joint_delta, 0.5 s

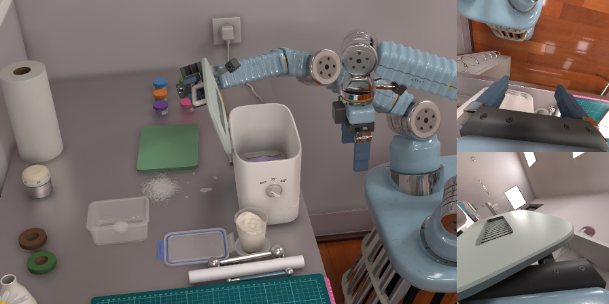R joints -18 53 6 43 94 61 5, 667 134 1023, 13 90 42, 23 -44 87, 20. L joints -23 -6 -3 85 -20 107 15, 349 258 908, 0 0 -100, 0 100 0, 94. Torso joints 245. Camera 668 1432 1719, -4 -83 -55, -99 9 -6

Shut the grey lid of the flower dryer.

R501494503515505497489490
